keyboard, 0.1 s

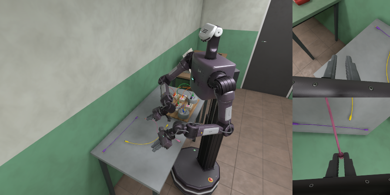R -20 837 958, -77 61 19, -24 0 -97, 11. L 13 827 660, -71 69 -14, -19 1 98, 19. Base. Camera 1095, -2 56 83, 100 4 0

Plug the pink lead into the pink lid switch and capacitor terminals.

R> d1 w1 x11 L> d1 r1 w1 B -21 -2 -2.5
